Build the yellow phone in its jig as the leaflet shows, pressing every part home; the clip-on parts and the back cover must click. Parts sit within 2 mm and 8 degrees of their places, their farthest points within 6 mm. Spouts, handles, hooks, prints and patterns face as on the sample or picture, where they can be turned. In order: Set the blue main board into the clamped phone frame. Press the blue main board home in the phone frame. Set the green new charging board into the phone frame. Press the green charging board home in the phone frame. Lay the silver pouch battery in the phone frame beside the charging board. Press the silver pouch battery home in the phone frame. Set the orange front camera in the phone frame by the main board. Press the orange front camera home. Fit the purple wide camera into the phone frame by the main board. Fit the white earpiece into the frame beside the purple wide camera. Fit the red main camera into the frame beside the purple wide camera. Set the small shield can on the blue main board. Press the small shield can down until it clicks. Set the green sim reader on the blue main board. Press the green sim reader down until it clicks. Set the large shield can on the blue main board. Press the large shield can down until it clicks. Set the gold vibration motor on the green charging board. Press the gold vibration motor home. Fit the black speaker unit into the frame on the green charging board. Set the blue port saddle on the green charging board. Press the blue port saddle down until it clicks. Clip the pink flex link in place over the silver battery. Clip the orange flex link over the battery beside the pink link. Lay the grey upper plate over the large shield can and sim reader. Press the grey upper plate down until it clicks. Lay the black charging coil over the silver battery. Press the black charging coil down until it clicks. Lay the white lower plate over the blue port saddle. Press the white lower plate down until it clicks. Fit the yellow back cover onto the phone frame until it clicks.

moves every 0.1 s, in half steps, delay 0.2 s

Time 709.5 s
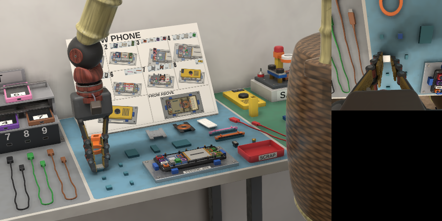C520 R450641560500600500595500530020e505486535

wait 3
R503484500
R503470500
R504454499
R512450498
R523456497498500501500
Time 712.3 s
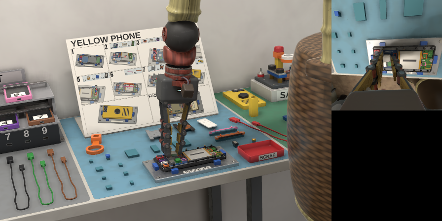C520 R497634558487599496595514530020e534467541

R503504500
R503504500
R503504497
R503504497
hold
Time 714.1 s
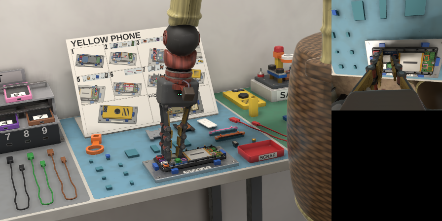C520 R497637558486599495594515530020e534470541

hold
hold
hold
R503490497
R503484497
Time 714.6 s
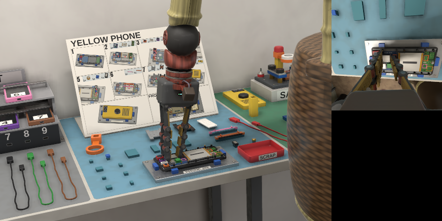C520 R497637558486599495594514530023e534470541

R496482498
R487486497
R481494495
R479498494
R486502496
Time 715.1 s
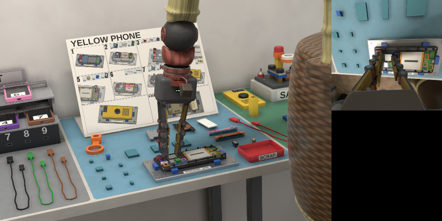C520 R495634558486599495594514530024e533467540

R493504498
R499508498
R500514497
R500518497
R497524497
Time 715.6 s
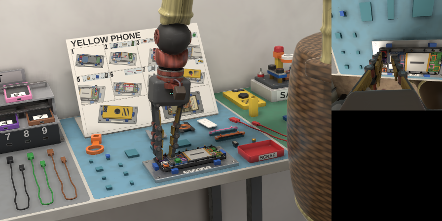C520 R493636557487599495594514530024e530469540

hold
hold
R499510498
R500500497
R502498499
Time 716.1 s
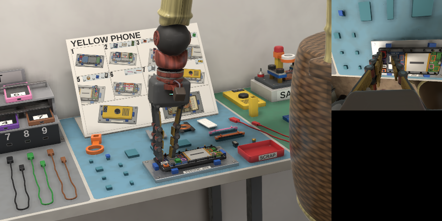C520 R493636557488599496594513530024e528469541

hold
hold
R502490499
R503480500
R507472502
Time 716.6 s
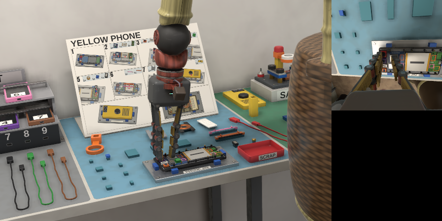C520 R493636557487599495594514530024e530469541

R515470506500502500500
R529478510
R542488520502500499500
R564498530502500496500
R579498539501500494500
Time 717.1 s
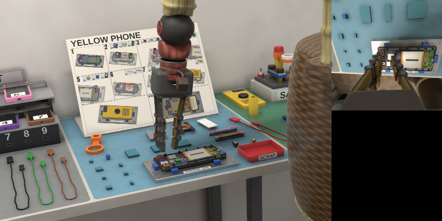C520 R497631559487599496594514530024e534464541

R589498546502500493500
R596498548502500493500
R599498548502500493500
R599498548502500493500
R599498548504500492500
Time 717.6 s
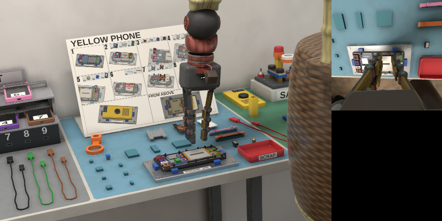C520 R518631571492600496595509530024e545462551

R599498548504500492500
R596498548504500492500
R592498546
R580500538503500495500
R567502531503500495500
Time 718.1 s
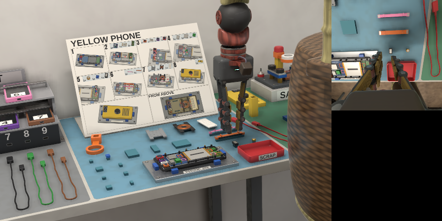C520 R541631583497600498595504530024e557460563

R546512519
R530524514
R515528506500500497500
R507524502
R502512499
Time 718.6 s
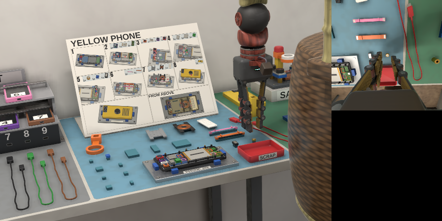C520 R552634588499600499595501530024e562462569

hold
hold
hold
hold
hold
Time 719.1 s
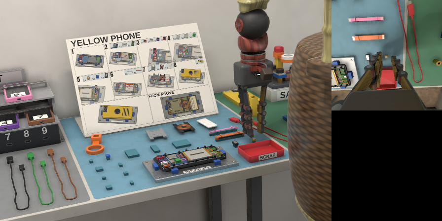C520 R552637588500600499595500530024e561465571

hold
R500498500
hold
R500498500
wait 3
R502502499
R503508497
R502514496
